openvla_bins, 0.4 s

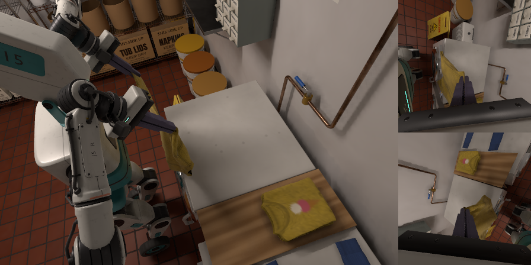R -84 -15 665, 60 21 77, -65 69 32, 3. L -232 -212 862, 59 34 73, 67 -72 -21, 3. Base. Camera 947, -11 -57 -82

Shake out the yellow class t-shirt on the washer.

162 116 144 130 135 130 6 153 124 146 132 131 132 0 128 128 128
